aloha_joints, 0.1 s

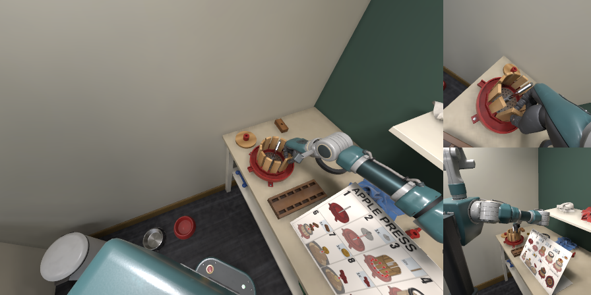R joints 65 42 -85 89 68 -44 5, 586 -81 165, -2 -4 -100, 71 71 -4, 0, tips 15 39 124, 16 59 125, 6 45 63, -10 43 56, -22 42 51. Torso joints 849. Base. Camera 123 25 762, 55 23 -80, 39 -92 0
[1.139, 0.729, -1.489, 1.557, 1.182, -0.759, 0.093, 0.00, 0.015, 0.039, 0.124, 0.016, 0.059, 0.125, 0.006, 0.045, 0.063, -0.010, 0.043, 0.056, -0.022, 0.042, 0.051, 0.849, 0.000, 0.000, 0.000]

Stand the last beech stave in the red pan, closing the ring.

[1.149, 0.697, -1.492, 1.518, 1.195, -0.791, 0.103, 0.00, 0.016, 0.051, 0.119, 0.018, 0.046, 0.120, 0.006, 0.045, 0.062, -0.010, 0.043, 0.056, -0.021, 0.042, 0.051, 0.849, 0.000, 0.000, 0.000]
